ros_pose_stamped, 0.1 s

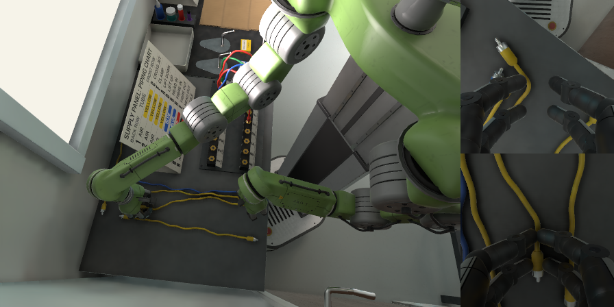R 594 -108 819, -13 9 -99, 56 83 0, 0, tips 18 -6 146, 18 7 146, -18 13 147, -18 -12 147. L 272 49 851, -5 0 -100, -1 100 0, 22, tips 18 19 146, 18 -19 147, -18 -19 147, -18 19 147. Base. Camera 449 188 1776, -20 -33 -92, -89 45 3
right_pose: {position: {x: 0.5944, y: -0.1082, z: 0.8195}, orientation: {x: -0.292, y: -0.953, z: -0.024, w: 0.075}}
right_gripper: {position: 0.0000}
right_thumb: {thumb_x: 0.0184, thumb_y: -0.0060, thumb_z: 0.1458}
right_index: {index_x: 0.0184, index_y: 0.0070, index_z: 0.1457}
right_middle: {middle_x: -0.0184, middle_y: 0.0125, middle_z: 0.1471}
right_ring: {ring_x: -0.0184, ring_y: -0.0124, ring_z: 0.1466}
left_pose: {position: {x: 0.2718, y: 0.0492, z: 0.8514}, orientation: {x: 0.006, y: -1.000, z: 0.000, w: 0.025}}
left_gripper: {position: 0.0222}
left_thumb: {thumb_x: 0.0184, thumb_y: 0.0190, thumb_z: 0.1465}
left_index: {index_x: 0.0184, index_y: -0.0192, index_z: 0.1469}
left_middle: {middle_x: -0.0184, middle_y: -0.0194, middle_z: 0.1467}
left_ring: {ring_x: -0.0184, ring_y: 0.0194, ring_z: 0.1466}
base: {forward: 0.0000, left: 0.0000, turn_left: 0.000}

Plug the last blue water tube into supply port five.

right_pose: {position: {x: 0.5913, y: -0.1061, z: 0.8188}, orientation: {x: -0.305, y: -0.949, z: -0.024, w: 0.075}}
right_thumb: {thumb_x: 0.0184, thumb_y: -0.0035, thumb_z: 0.1449}
right_index: {index_x: 0.0184, index_y: 0.0037, index_z: 0.1444}
right_middle: {middle_x: -0.0184, middle_y: 0.0063, middle_z: 0.1450}
right_ring: {ring_x: -0.0184, ring_y: -0.0066, ring_z: 0.1450}
left_pose: {position: {x: 0.2667, y: 0.0457, z: 0.8520}, orientation: {x: 0.089, y: -0.996, z: 0.003, w: 0.019}}
left_gripper: {position: 0.0207}
left_thumb: {thumb_x: 0.0184, thumb_y: 0.0180, thumb_z: 0.1465}
left_index: {index_x: 0.0184, index_y: -0.0190, index_z: 0.1469}
left_middle: {middle_x: -0.0184, middle_y: -0.0190, middle_z: 0.1467}
left_ring: {ring_x: -0.0184, ring_y: 0.0191, ring_z: 0.1466}
